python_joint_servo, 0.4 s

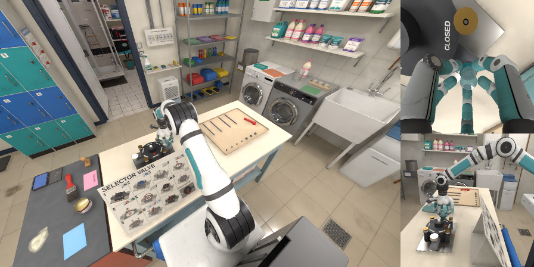R joints 3 53 73 0 53 103, 718 -34 98, 1 0 -100, -27 -96 0, 37, tips 0 -27 146, 25 -8 146, 16 21 146, -15 21 146, -25 -8 146. Torso joints 767. Base. Head -33 44. Camera 12 142 856, 59 -39 -70, -55 -83 0
arm.servo_j([0.052, 0.918, 1.280, -0.002, 0.931, 1.793])
arm.gripper.move(0.037)
arm.move_thumb(0.000, -0.027, 0.146)
arm.move_index(0.025, -0.008, 0.146)
arm.move_middle(0.016, 0.021, 0.146)
arm.move_ring(-0.015, 0.021, 0.146)
arm.move_little(-0.025, -0.008, 0.146)
torso.move(0.767)
base.move(0.000, 0.000, 0.000)
head.move(-0.584, 0.776)

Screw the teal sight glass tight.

arm.servo_j([0.056, 0.917, 1.281, 0.007, 0.934, 0.937])
arm.gripper.move(0.038)
arm.move_index(0.026, -0.008, 0.147)
arm.move_ring(-0.016, 0.022, 0.146)
arm.move_little(-0.026, -0.008, 0.147)
